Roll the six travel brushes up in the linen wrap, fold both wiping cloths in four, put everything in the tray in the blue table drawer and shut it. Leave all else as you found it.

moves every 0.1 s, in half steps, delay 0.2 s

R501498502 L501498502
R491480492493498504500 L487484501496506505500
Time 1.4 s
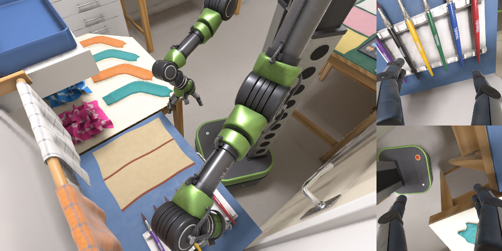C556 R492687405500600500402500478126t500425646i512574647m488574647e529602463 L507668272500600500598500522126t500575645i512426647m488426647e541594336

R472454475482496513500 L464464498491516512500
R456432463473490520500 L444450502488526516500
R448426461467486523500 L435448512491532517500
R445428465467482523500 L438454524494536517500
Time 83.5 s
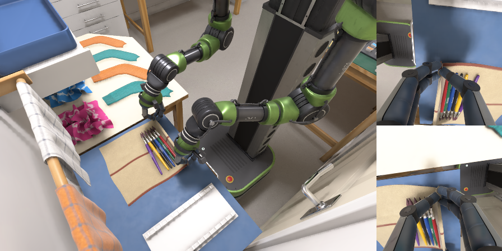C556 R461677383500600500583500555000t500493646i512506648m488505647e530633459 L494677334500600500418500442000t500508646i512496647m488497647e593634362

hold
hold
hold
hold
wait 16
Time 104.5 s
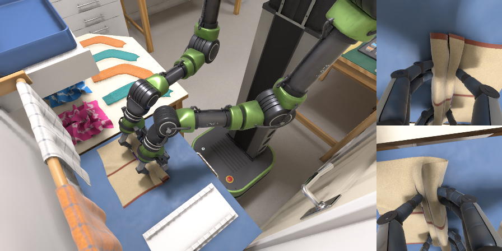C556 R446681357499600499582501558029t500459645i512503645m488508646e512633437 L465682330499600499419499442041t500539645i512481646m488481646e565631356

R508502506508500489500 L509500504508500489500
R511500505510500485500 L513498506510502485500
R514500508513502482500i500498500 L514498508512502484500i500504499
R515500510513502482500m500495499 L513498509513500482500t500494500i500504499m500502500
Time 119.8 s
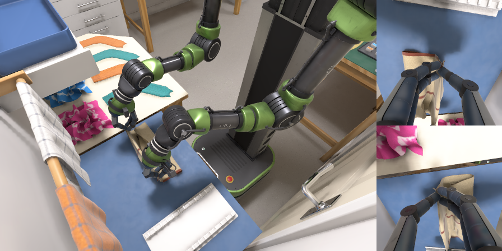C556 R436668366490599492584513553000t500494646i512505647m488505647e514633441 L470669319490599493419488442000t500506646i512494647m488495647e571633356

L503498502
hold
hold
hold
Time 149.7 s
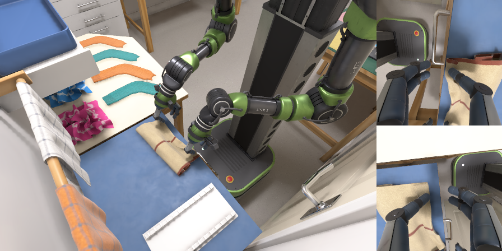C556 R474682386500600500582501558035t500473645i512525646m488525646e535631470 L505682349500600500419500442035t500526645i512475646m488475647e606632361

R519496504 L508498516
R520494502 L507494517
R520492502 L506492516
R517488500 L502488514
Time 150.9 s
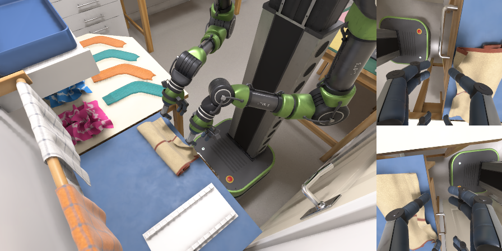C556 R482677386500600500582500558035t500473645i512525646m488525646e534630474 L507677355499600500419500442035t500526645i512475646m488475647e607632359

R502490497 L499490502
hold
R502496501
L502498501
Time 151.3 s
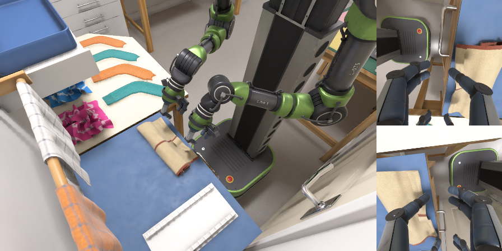C556 R482674385500600500582500558035t500473645i512525646m488525646e533631473 L506674356500600500419500442035t500526645i512475646m488475647e606632359

hold
hold
R497498498t500495500i500505500m500505500 L497498498t500505500i500495500m500495500
R493496493500498500500t500487500i500514500m500514500 L491496496500498500500t500513500i500487500m500487500
R486494488500496500500t500482500i500518500m500518500 L483494493500496500500t500518500i500481500m500481500
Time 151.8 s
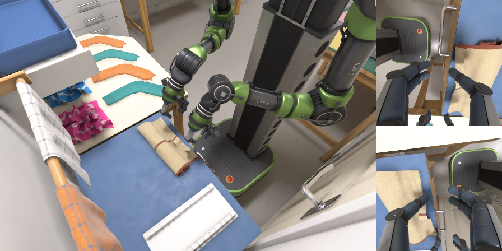C556 R482674386500600500582500558035t500473645i512525646m488525646e533631473 L506674356500600500419500442035t500526645i512475646m488475647e606632359

R480490483500494500500 L476490488500494500500i500485500
R473488479500494500500t500492500 L472488485498494499500
R469486475500494500500 L467486481500494500500
R467484474500494500500 L462486481500494500500
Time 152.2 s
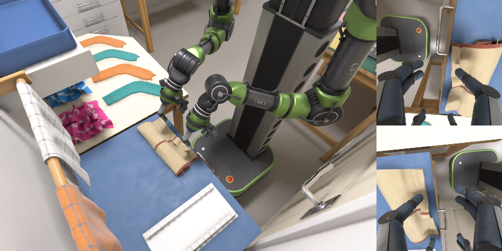C556 R479672383500600500580500560069t500456645i512542647m488542646e532632469 L503673354500600500420500440069t500543645i512458647m488458647e601633360

R465484473500494500500 L461486479500494500500
R465488473500494500500 L461488479500494500500
R466490471500494500500 L461490479500494500500
R466494471 L459492478
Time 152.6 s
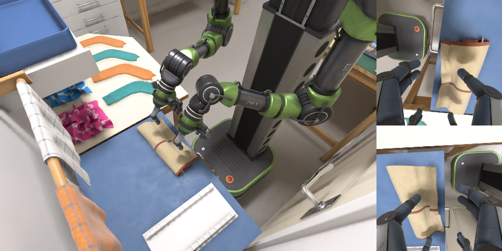C556 R474670379500600500578500563072t500455645i512544646m488544646e530633463 L497671351500600500422500437072t500545645i512456646m488456647e595634360

R466496471 L462496478
R464500472 L462500478
R464500472 L462502478
R465504473 L462504478
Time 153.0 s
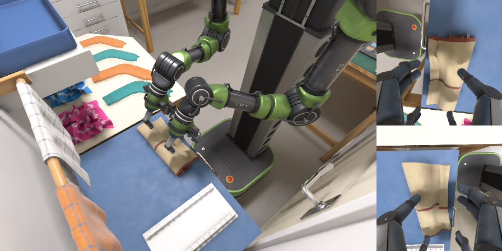C556 R467669373500600500576500565072t500455645i512544646m488544646e526634455 L489670347500600501424501435072t500545645i512456646m488456647e586634360

R465506473 L463506479
R470516476 L467514481
R477526481 L474524484
R486536488 L484534491
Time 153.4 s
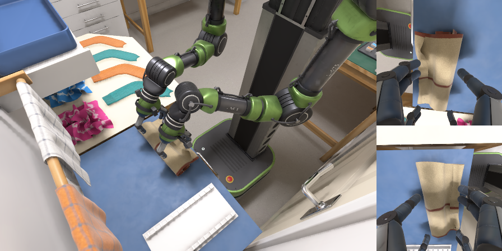C556 R460670367500600500576500565072t500455645i512544646m488544646e521634447 L481671342500600501424501435072t500545645i512456646m488456647e578634360

R493540495 L495540497
R500538500 L500538500
R502534501 L502534501
R502526501 L502526501
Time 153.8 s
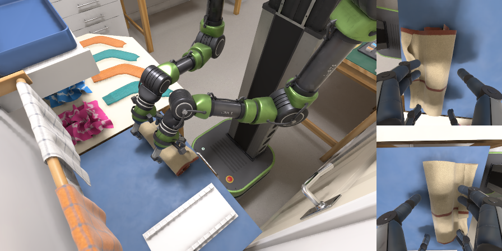C556 R457676365500600500576500565072t500455645i512544646m488544646e520634446 L478676340500600501424501435072t500545645i512456646m488456647e576634359

R502520501 L502518501
hold
hold
L502500501
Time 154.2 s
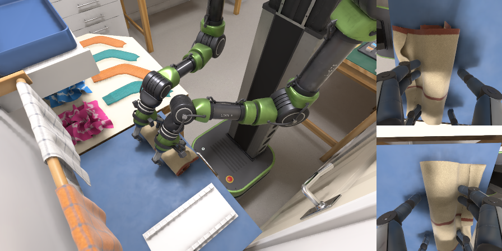C556 R457682365500600500576500565072t500455645i512544646m488544646e520634447 L478682340500600500424500435072t500545645i512456646m488456647e577634359

hold
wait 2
Rt500505500i500496500m500496500 Lt500495500i500504500m500504500
Ri500495500m500495500 Li500505500m500505500
Rt500505500i500495500m500495500 Lt500495500i500505500m500505500
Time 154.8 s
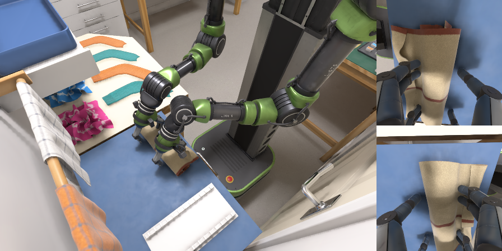C556 R457682365500600500576500565072t500455645i512544646m488544646e520634447 L478682340500600500424500435072t500545645i512456646m488456647e577634359

Rt500505500i500495500m500495500 Lt500495500i500505500m500505500
Rt500505500i500495500m500495500 Lt500495500i500505500m500505500
Rt500505500i500495500m500495500 Lt500495500i500505500m500505500
Rt500505500i500495500m500495500 Lt500495500i500505500m500505500
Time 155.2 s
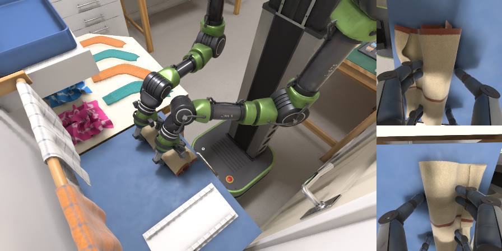C556 R457682365500600500576500565060t500461645i512538646m488538646e520634447 L478682340500600500424500435060t500539645i512462646m488462647e577634359

Rt500505500i500495500m500495500 Lt500495500i500505500m500505500
Rt500505500i500495500m500495500 Lt500495500i500505500m500505500
Rt500505500i500495500m500495500 Lt500495500i500505500m500505500
Rt500505500i500495500m500495500 Lt500495500i500505500m500505500
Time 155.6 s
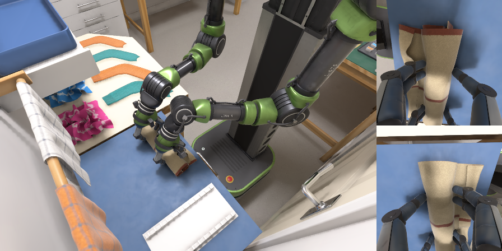C556 R457682365500600500576500565048t500468645i512532646m488532646e520634447 L478682340500600500424500435048t500532645i512468647m488467647e577634359

Rt500505500i500495500m500495500 Lt500495500i500505500m500505500
Rt500505500i500495500m500495500 Lt500501500i500505500m500506500
Rt500505500i500495500m500495500 Li500506500
Rt500501500i500495500m500495500
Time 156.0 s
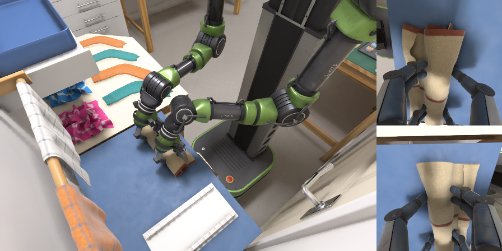C556 R457682365500600500576500565042t500470646i512528647m488530647e520634447 L478682340500600500424500435046t500531646i512470647m488468647e577634359

Ri500494500m500494500 Li500506499m500507499
Lt500499499i500506499
Ri500493499m500493499 Li500506499m500507499
Rt500501499i500493499m500493499 Lt500499500i500506500
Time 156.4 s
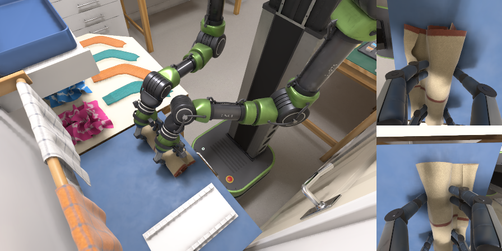C556 R457682365500600500576500565040t500470646i512526647m488528647e520634447 L478682340500600500424500435046t500535646i512472647m488471647e577634359

Ri500493499m500493499 Lt500500501m500506499
Rt500501499i500493499m500493499 Li500506499m500507499
Rt500501500i500493499m500493499 Lt500500499i500507499
Rt500501500m500493499 Lt500499499i500507499
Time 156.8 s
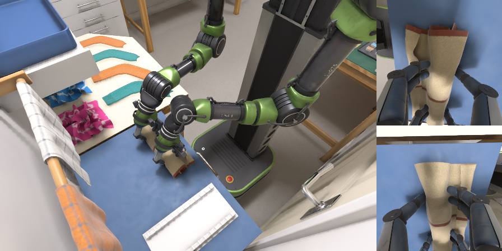C556 R457682365500600500576500565039t500467645i512522647m488524647e520634447 L478682340500600500424500435047t500538646i512475647m488474647e577634359

Rt500501500i500494499 Lt500499499m500506499
Rt500501500i500494500m500494500 Lt500499500i500506499m500506499
Rt500501500i500494500m500493500 Lt500499500i500507499
Rt500501500i500493499m500493499 Lt500499500m500506499
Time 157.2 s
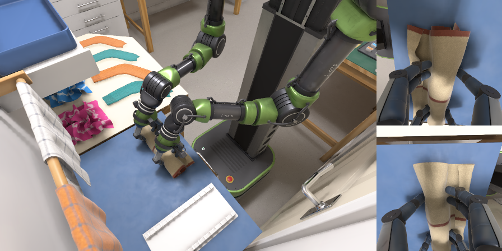C556 R457682365500600500576500565039t500465646i512520647m488521647e520634447 L478682340500600500424500435047t500541645i512478647m488476647e577634359

Rt500501500i500492499m500492499 Lt500499500m500506500
Rt500501500i500492499m500491499 Lt500499500i500501500
Rt500501500i500492499 Lt500499500m500506499
Rt500501500i500492499m500491499 Lt500499500m500508499
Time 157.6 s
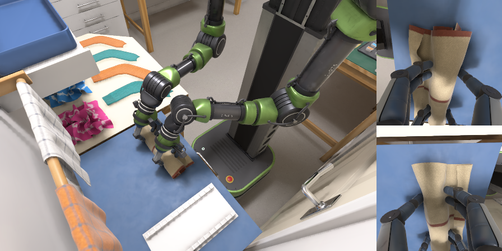C556 R457681365500600500576500565038t500462646i512516648m488518648e520634447 L478682340500600500424500435047t500543645i512480647m488479647e577634359

Rt500501500i500492499m500496499 Lt500497500i500504499m500505499
Rt500500499i500492499 Lt500493500i500506498m500507498
Ri500492499 Lt500492500i500506498
Rt500503500i500495498m500494498
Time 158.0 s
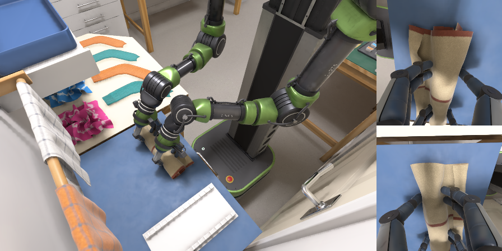C556 R457681365500600500576500565036t500460646i512511648m488514648e520634447 L478682340500600500424500435049t500545645i512480647m488480648e577634359

Rt500508499i500493496m500492497
Rt500512499i500491495m500490496
hold
Li500505499
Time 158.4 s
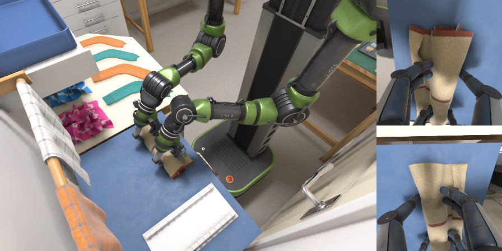C556 R457681365500600500576500565035t500458645i512509647m488512647e520634447 L478682340500600500424500435047t500544645i512481647m488480647e577634359

Rt500504500i500497500m500496499
Rt500504500 Lt500494499i500504499
Lm500505499
Ri500499500m500497500 Lt500494500i500504499
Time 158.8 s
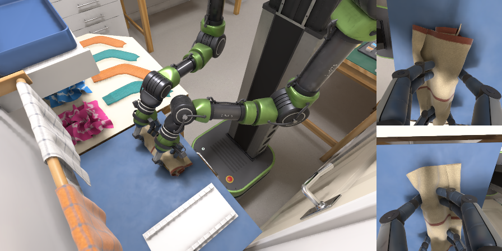C556 R457681365500600499576501565024t500464645i512503645m488507645e520634447 L478681340500600500424500435042t500542645i512483646m488483647e577634359

Rm500496500
Rt500504500i500499500 Lt500495500i500504499m500505498
Rt500504500i500498500m500496499 Lt500494500i500504499m500506498
Lt500493499i500505499
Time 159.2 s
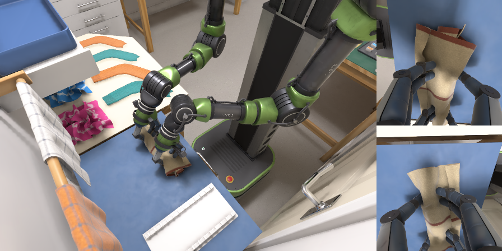C556 R457681365500600499576501565022t500465645i512502645m488506646e520634447 L478681340499600500424499435036t500538645i512486646m488485646e577634359

R502506501t500505500 L503506500t500492500i500505499m500506499
R502504501m500496499 L504504501t500496500i500503500m500504499
R502500501 L504500501
R503498502 L504498501t500495500i500503500m500504499
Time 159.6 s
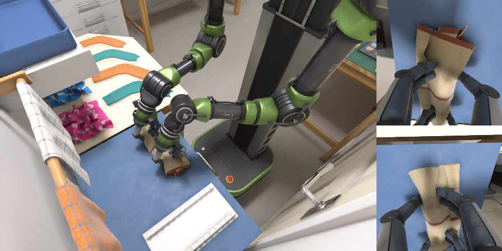C556 R457681365500600499576501565023t500464645i512501646m488506646e520634447 L478681340499600500424499435033t500537645i512488645m488487646e577634359

R503496502i500498499m500495498 L503496500t500495500
R503494502t500505499 L503494500
R502492501i500497499 L503492500t500495500i500503499m500504500
R502490501m500496499 L502490501i500503499
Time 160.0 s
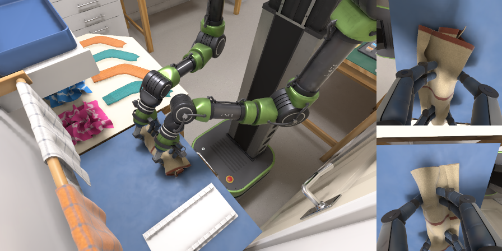C556 R457680365500600500576500565020t500466645i512502646m488505646e520634447 L478680340500600500424500435030t500536645i512489646m488488646e577634359

R502490501 L502490501t500496499i500503499m500504499
R502490501t500504500i500497499 L502490501t500495499i500504499m500505499
R502490501t500506500i500496499m500495499 L502490501t500494499i500505499m500505498
R502490501t500507499i500495498m500495498 L502490501t500495499i500505499m500505499
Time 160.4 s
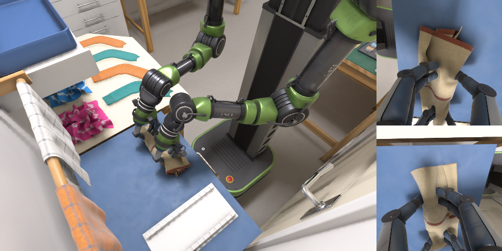C556 R457679365500600500576500565018t500467645i512501646m488504646e520634447 L478679340500600500424500435023t500532645i512492645m488492645e577634359

R502490501t500508499i500494498m500493498 L502490501t500495499i500505499m500505499
R500490500t500508498m500493497 L502490501t500496499m500504499
Rm500493497 Lt500496500i500503500m500504500
Ri500494498 Lt500497500i500503500m500503500
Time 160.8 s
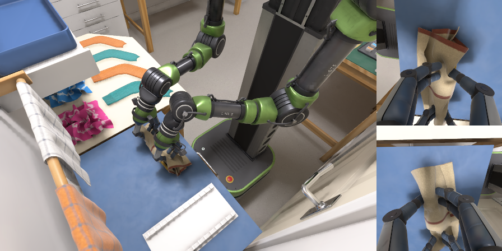C556 R457677365500600500576500565016t500469645i512500646m488503647e520634447 L478677340500600500424500435012t500526644i512497644m488497644e577634359

Rt500508499 Lt500497500i500503500m500503500
R502498501i500493497m500492497 Lt500497500i500503500m500503500
Lt500497500i500503500m500503500
Lt500497500i500503500m500503500
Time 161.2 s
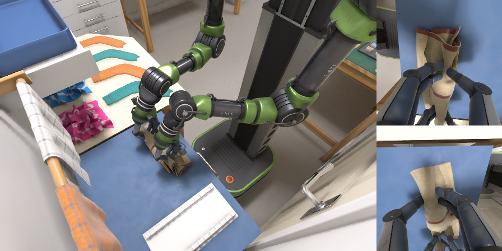C556 R457677365500600500576500565015t500469645i512500647m488503647e520634446 L478677340500600500424500435004t500521643i512501644m488501644e577634359

Rt500507499m500493498 Lt500497499i500503499m500503499
Lt500497499i500503499m500503499
Rm500493497 Li500503499m500503499
Rt500507498 Lt500498500i500502500
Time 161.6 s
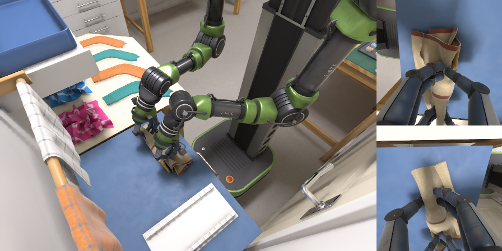C556 R457677365500600500576500565009t500472645i512497645m488500646e520634446 L478677340500600500424500435000t500519643i512504644m488504644e577634359

Li500502500
Lt500498500
hold
R503500500 L502500501t500497499
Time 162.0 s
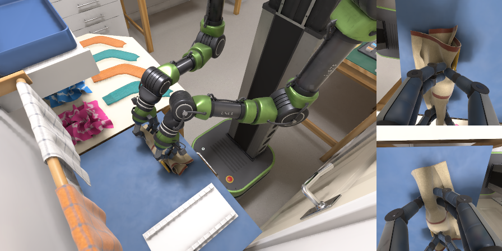C556 R457677365500600500576500565009t500472645i512497645m488500646e520634446 L478677340500600500424500435000t500518643i512505644m488506643e577634359

R503504500 L502504501t500500501i500499500m500499501
R502508501 L502508501t500502501i500498501m500497502
R502510501 L502510501
R502510501 L503512500t500501500
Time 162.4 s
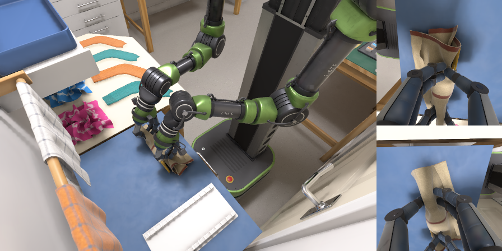C556 R457677365500600500576500565009t500472645i512497645m488500647e520634447 L478677340500600500424500435000t500518644i512504644m488505644e577634359

R502510501 L503510500
R502508501 L503510500
L502506501
Lt500499500i500501500m500501500
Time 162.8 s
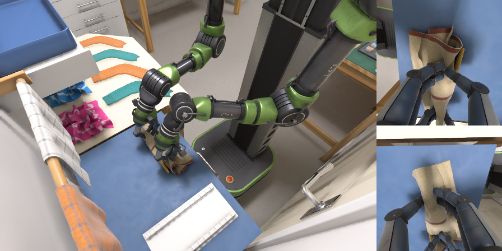C556 R457679365500600500576500565009t500473645i512497645m488500646e520634447 L478679340500600500424500435000t500519644i512503645m488504645e577634359

Lt500498500m500501499
Lt500497500i500502499m500502499
Lt500496499i500502499
Ri500498499m500494497 Lt500497499
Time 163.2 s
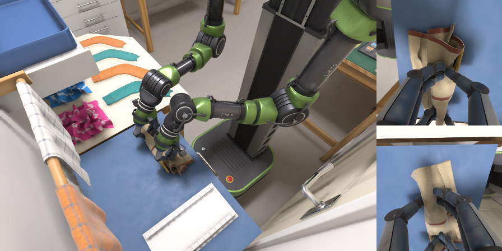C556 R457680365500600500576500565009t500472645i512497645m488500647e520634447 L478679340500600500424500435000t500519644i512504645m488504645e577634359

Rt500502500i500509502m500505500 Lt500504501i500490502m500489503
Rt500494500i500524502m500524501 Lt500514502i500472503m500472504
Rt500489501i500537501m500529500 Lt500521502i500460502m500459502
Rt500487501i500529501m500531500 Lt500518501m500463500
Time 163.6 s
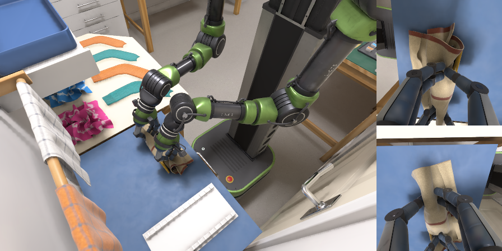C556 R457680365500600500576500565012t500473645i512501646m488503647e520634447 L478679340500600500424500435001t500519644i512500646m488501645e577634359

Rt500493500i500522499 Lt500510500i500479499m500468499
Rt500497500i500511499 Li500491499m500476498
Li500496499m500483498
Lm500488499
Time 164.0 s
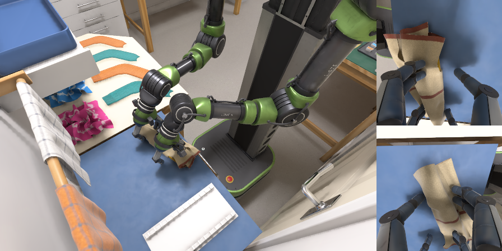C556 R457680365500600500576500565056t500461645i512534647m488535647e520634447 L478679340500600501424500435058t500538646i512464647m488464646e577634359

Ri500501500 Lm500493500
Lm500496501
Li500502500m500499502
Li500503500m500501502
